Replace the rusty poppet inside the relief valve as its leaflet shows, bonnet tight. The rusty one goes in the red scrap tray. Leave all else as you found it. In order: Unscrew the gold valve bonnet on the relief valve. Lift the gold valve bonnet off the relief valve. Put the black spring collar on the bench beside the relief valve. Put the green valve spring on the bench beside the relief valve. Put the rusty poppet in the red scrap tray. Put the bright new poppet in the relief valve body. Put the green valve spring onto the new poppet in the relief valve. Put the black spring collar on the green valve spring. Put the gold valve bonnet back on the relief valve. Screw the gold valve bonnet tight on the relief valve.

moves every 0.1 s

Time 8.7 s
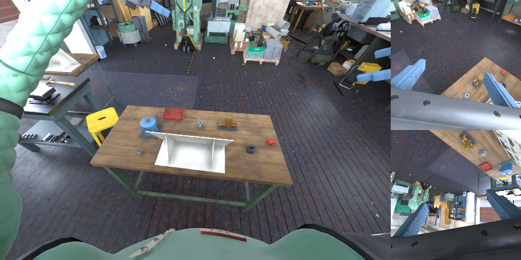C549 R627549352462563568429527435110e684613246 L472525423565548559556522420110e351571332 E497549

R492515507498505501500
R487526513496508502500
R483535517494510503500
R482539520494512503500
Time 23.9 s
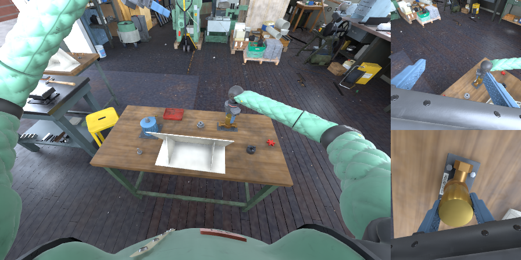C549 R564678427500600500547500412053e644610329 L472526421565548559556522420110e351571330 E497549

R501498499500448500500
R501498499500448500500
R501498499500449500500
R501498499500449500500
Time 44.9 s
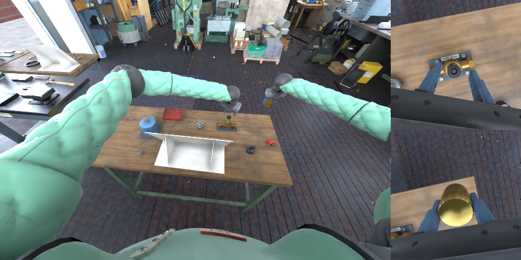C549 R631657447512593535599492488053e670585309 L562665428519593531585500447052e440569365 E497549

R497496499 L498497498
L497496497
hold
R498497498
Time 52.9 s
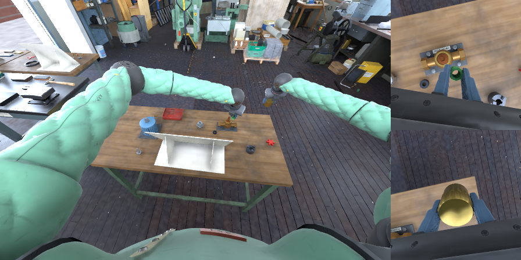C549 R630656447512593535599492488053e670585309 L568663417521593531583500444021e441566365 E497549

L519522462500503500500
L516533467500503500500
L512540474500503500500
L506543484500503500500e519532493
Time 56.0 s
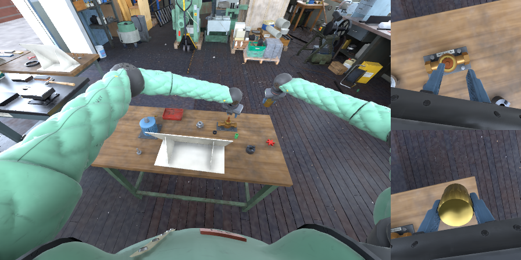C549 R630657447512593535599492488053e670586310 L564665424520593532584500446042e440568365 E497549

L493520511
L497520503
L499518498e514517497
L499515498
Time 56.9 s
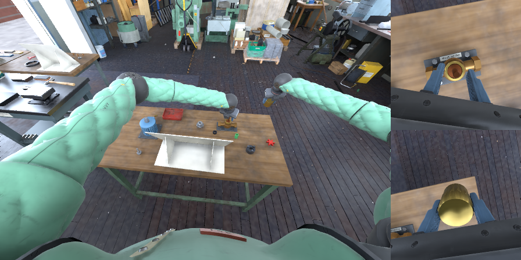C549 R630657447512593535599492488053e670585309 L562677427520593532585500447042e442575364 E497549

hold
L499498498501500500460
L499498498501500500460
L499498499500500500460
L499498499500500500460
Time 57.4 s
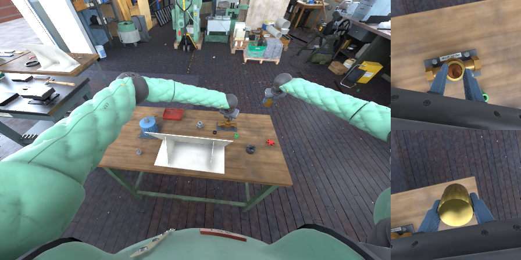C549 R630657447512593535599492488053e670585309 L562677427520593532585500447019e442575364 E497549

hold
hold
L499494498
L499486498
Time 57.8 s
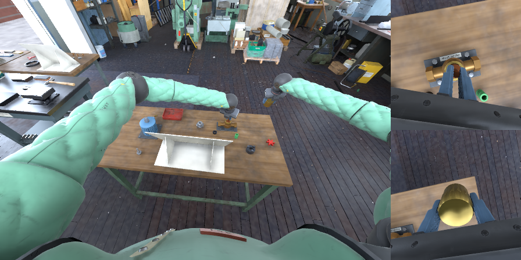C549 R630657447512593535599492488053e670585309 L562675427520593532585501447011e442575364 E497549

L499477499
L499472499
L496471499
L492472500500498500500
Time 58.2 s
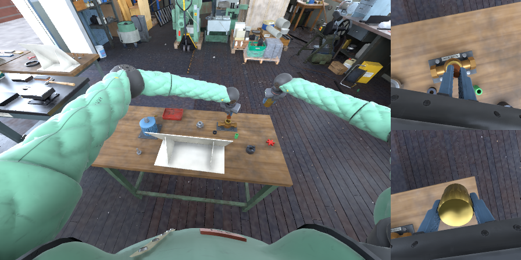C549 R630657447512593535599492488053e670585309 L561664427519592533585501448011e440569365 E497549

L481477504500496500500
L465485509500493500500e484495500
L453493513500492499500e476498499
L448497515500492499500
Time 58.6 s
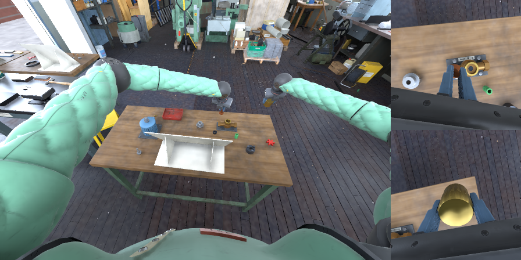C549 R630656447512593535599492488053e670585309 L546659432517592534590500457011e429563365 E497549

L448501514500493500500
L449502514500494501500
L450504513500495500500
L449504513500496500500e477506495
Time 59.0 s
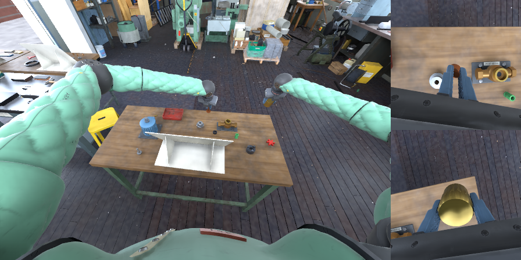C549 R631656447512593535599492488053e670585309 L524661439513592536594500465011e414563363 E497549

L448504514500496500500e479505495
L449504514500495500500e480506494
L448505514500494500500
L450505513500495500500
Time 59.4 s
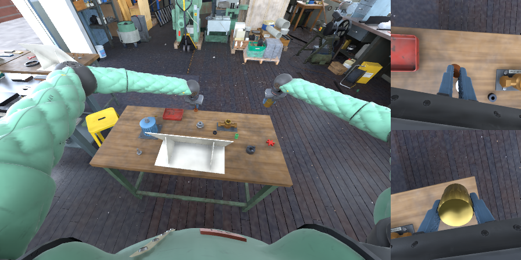C549 R631657447512593535599492488053e670586309 L502665446511593536596500472011e400564359 E497549

L449506514500496500500
L450506514500495500500
L449506514500494500500e488509495
L450507513501494500500e489509495
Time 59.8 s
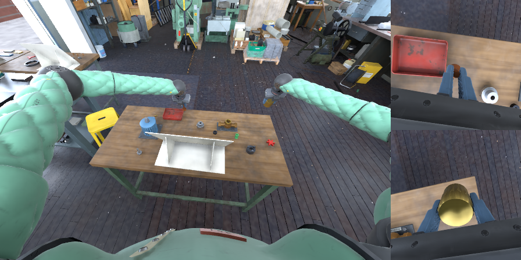C549 R631657447512593535599492488053e671585309 L481668453508593537598500479011e390565355 E497549

L450509513501493500500e492512496
L451512512500492500500
L460513510500493500500
L474513506500495501500
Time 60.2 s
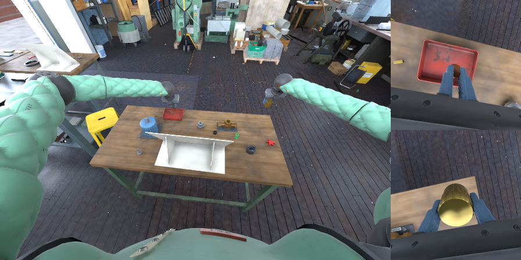C549 R631657447512593535599492488053e671586309 L463674459504593537599500490011e382568352 E497549

L487509502500497501500
L496502500
hold
hold
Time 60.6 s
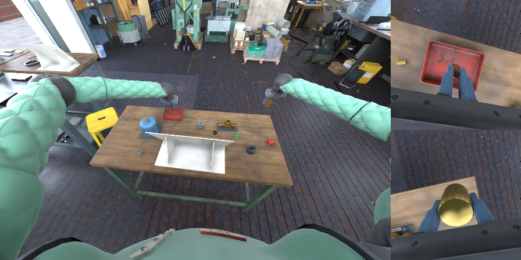C549 R631657447512593535599492488053e671586309 L461676459503593537600500491011e382570351 E497549

L499498498
hold
L499500498
L499507498
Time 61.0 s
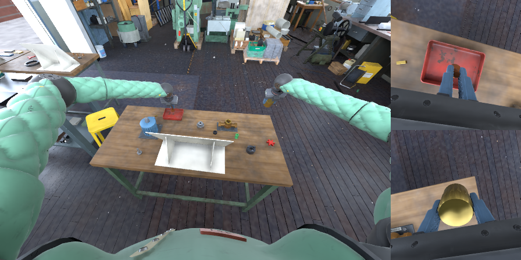C549 R631657447512593535599492488053e671586309 L461677459503593537600500491011e382570351 E497549

L499516499
L499521499
L499522498
L499517498
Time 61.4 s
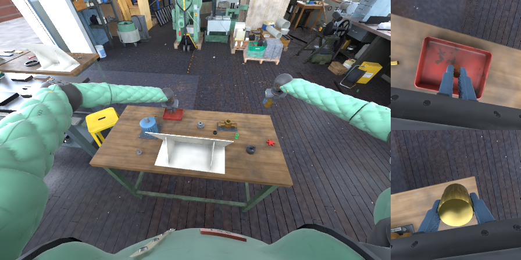C549 R631657447512593535599492488053e671586309 L461686459503593537600500491011e385575352 E497549

L499512498
L499504498
hold
hold
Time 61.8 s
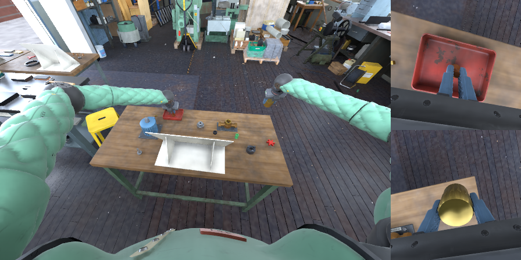C549 R631657447512593535599492488053e671586309 L461689459503593537600500491011e385578352 E497549

hold
L499499499500500500531
hold
hold
hold
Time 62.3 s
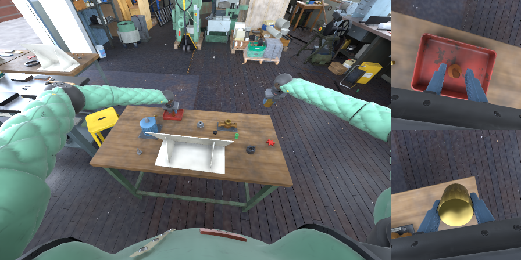C549 R631657447512593535599492488053e671586309 L461689459503593537600500491042e386578352 E497549

hold
hold
L499493498e510501504
L499484498
L499474498
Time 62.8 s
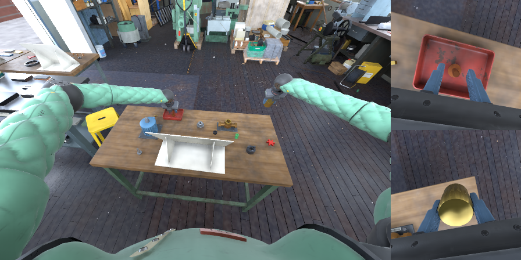C549 R631657447512593535599492488053e671586309 L461686459503593538600500491042e385575352 E497549

L498468495
L494462488
L489460476500501499500
L484461467e475478489
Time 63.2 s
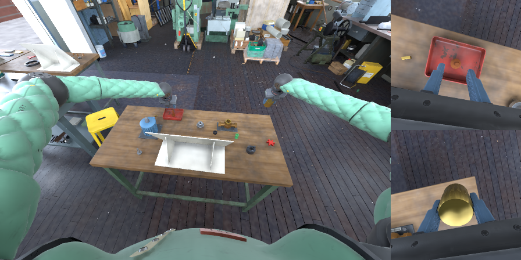C549 R631657447512593535599492488053e671585309 L458671454503593538600500491042e376566348 E497549

L482462462499501500500
L481465460
L479469458499501500500
L477474457499501500500
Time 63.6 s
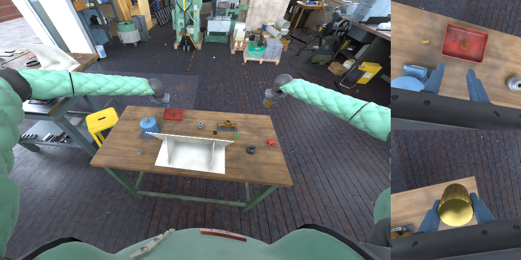C549 R631657447512593535599492488053e671586309 L451657438504593538599500489042e359556339 E497549

L474479456e471489477
Re493505509 L471485454498501500500e471491474
L469490455e470496471
Re492508508 L467496455499501500500e471500469
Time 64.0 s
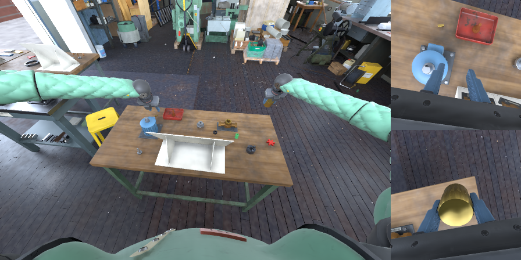C549 R632657447512593535599492488053e671585310 L439649419504593536599500488042e343551324 E497549

L466501456499501500500e472502468
L466506455e472504466
L466506457499501500500e476504466
Re493505509 L468510456e477506466
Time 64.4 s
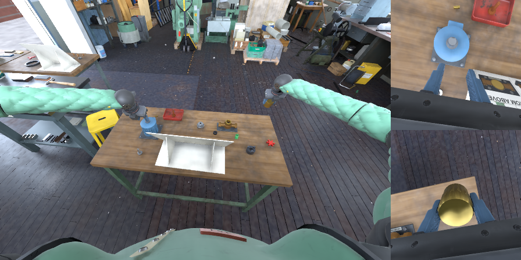C549 R632657447512593535599492488053e671587310 L424651400505593536599500487042e330551307 E497549

L471514455499501500500e479509466
L476518456499501500500e483509470
L485528457499501500500e489514479
L494534462499501500500e496516491
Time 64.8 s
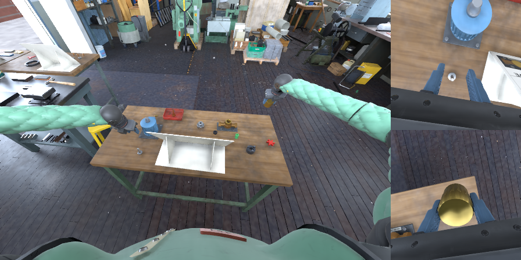C549 R632657448512593535599492488053e671587310 L415660382505594535599500485042e321556292 E497549

L500540470e501516502
L502539479e506517510
L502529489500501500500
L501517495
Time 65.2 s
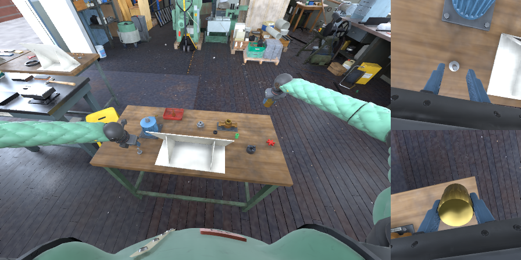C549 R632656448512593535599492488053e671586310 L415675373505594534599500484042e321561292 E497549

L500506498
hold
hold
hold
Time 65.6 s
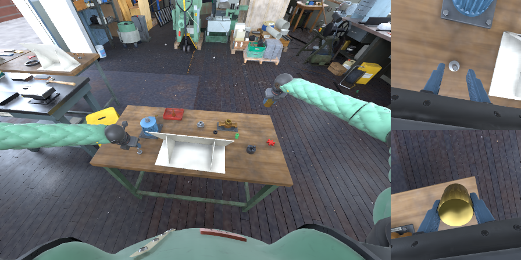C549 R632656448512593535599492488053e671586310 L415677372506594534599500484042e321562292 E497549

hold
hold
L500500500
hold
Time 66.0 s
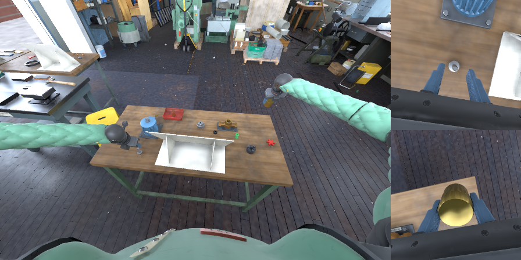C549 R632656448512593535599492488053e671586310 L415677373506594534599500484042e321562292 E497549

hold
hold
L499506500
L500514501
L500518501
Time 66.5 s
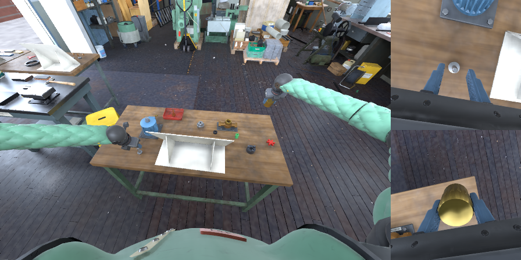C549 R632656448512593535599492488053e671586311 L415681374506594534599500484042e322564294 E497549

L500519500
L499518499500500500500e509509514
L499515498e508506513
L499508498
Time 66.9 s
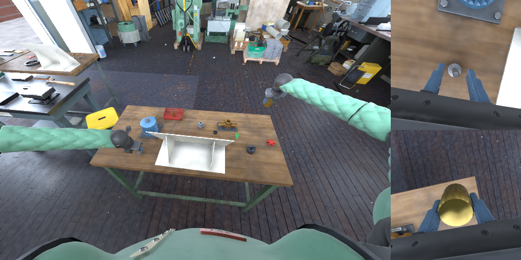C549 R632657448512593535599492488053e671586310 L415689374505594534599500484042e324567296 E497549

hold
hold
hold
hold
hold
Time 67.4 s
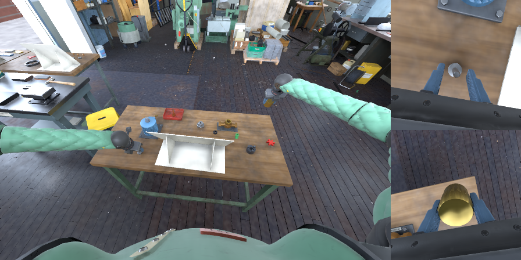C549 R632657448512593535599492488053e671586310 L415690373505594534599500484042e324568297 E497549

L500499499500500500460
L500499499500500500460
L499499499500500500464
hold
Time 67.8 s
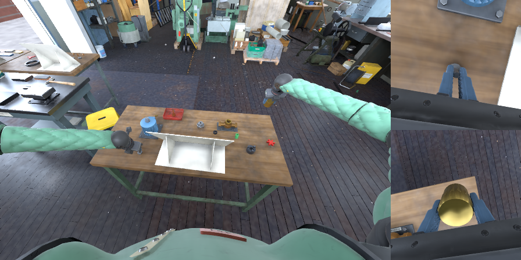C549 R632657448512593535599492488053e671586310 L415690373505594534599500484011e324568297 E497549

hold
hold
L500494499
L500485499
L499472500500501500500
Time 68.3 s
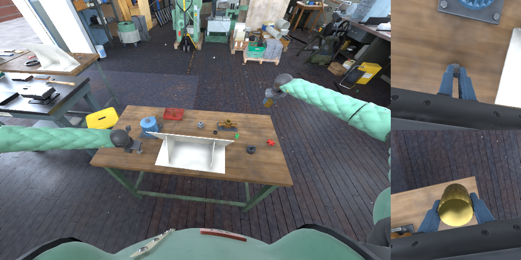C549 R632657448512593535599492488053e671586310 L415686373505594533599500484011e323567296 E497549

L499458502500502500500e496481496
L500450505500503500500e497478497
L499448511500503500500e499477500
L499451519500503500500e501477505
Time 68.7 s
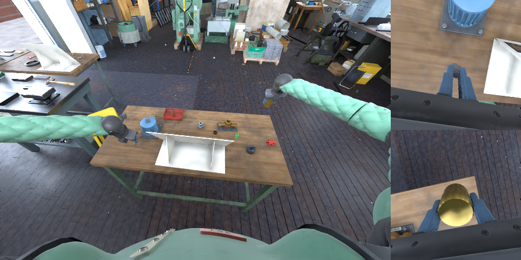C549 R632657448512593535599492488053e671586310 L415665378507594534598500480011e320558291 E497549

L500454527500503500500
L507461531500503500500
L519468534500504500500
L531478531500504500500e526491544
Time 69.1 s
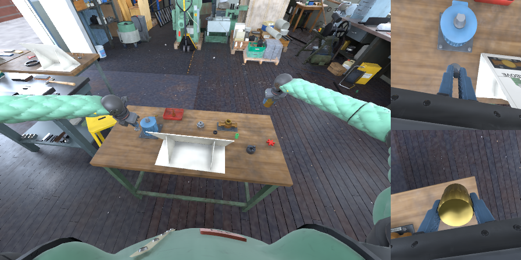C549 R632656448512593535599492488053e671586311 L421650392509594533597500475011e324550297 E497549

L542486528500504500500e531492550
L547492522501504500500e533496549
L550495519501504500500e535500548
L550499517501503500500e538503547
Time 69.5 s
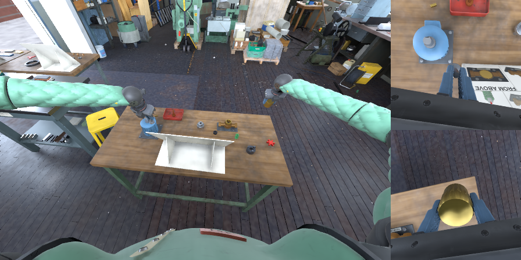C549 R632657447512593535599492488053e671587310 L442648401510594532595500469011e336548316 E497549

L550500515500503499500e540505545
L550501515500503499500e540505542
L550501514501503500500e544505542
L549503513501502500500e543508538
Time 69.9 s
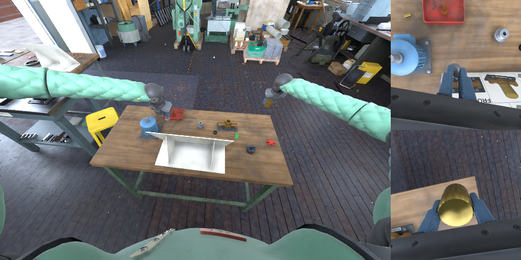C549 R632657447512593535599492488053e671587309 L464649408512594532594500465011e352549332 E497549

Re493503509 L550503512500502500500e545509536
L550504511500502500500e545512534
L550501512501503499500e548508532
L551504511501503499500e548510530
